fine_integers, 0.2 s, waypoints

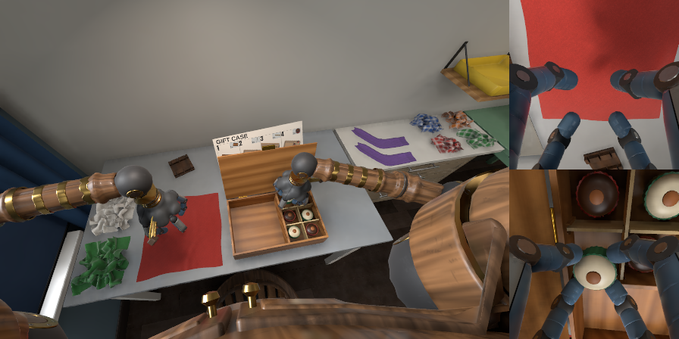R 463 -233 115, 11 2 -99, -69 72 -6, 44, tips 0 -32 179, 33 0 178, 0 32 179, -31 0 178. L 412 231 199, 0 0 -100, -69 72 0, 57, tips 0 38 179, 38 0 179, 0 -39 179, -39 0 179. Base. Camera 105 -14 910, 55 -11 -83, -19 -98 0
46317,-23278,11464,-11440,28139,-382,4410,0,-3159,17867,3257,-11,17805,-10,3211,17857,-3124,-16,17849,41228,23099,19889,-11757,29118,12,5724,0,3819,17887,3823,-9,17930,-37,-3864,17903,-3876,49,17915,0,0,0

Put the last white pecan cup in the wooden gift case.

46346,-23368,10846,-11437,28137,-369,2952,0,-2402,17506,2082,-11,17261,-11,2040,17359,-2015,-14,17403,41250,23115,19875,-11758,29119,9,5656,0,3827,17885,3853,17,17950,-28,-3828,17890,-3915,29,17887,-3,-8,-4
